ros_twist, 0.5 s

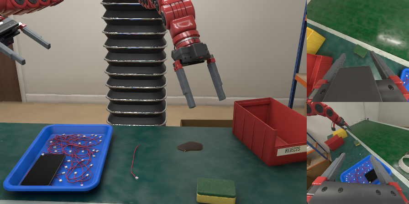R 689 -199 335, 34 83 -43, 82 -49 -30, 80. L 800 269 247, 47 32 -82, 51 -86 -4, 80. Camera 1528 174 524, -93 -5 -37, -5 100 0

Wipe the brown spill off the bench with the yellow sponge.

right_twist: {linear: {x: 0.000, y: -0.001, z: 0.000}, angular: {x: 0.00, y: 0.00, z: 0.00}}
right_gripper: {position: 0.080}
left_twist: {linear: {x: 0.002, y: -0.007, z: -0.004}, angular: {x: 0.00, y: -0.01, z: 0.01}}
left_gripper: {position: 0.080}
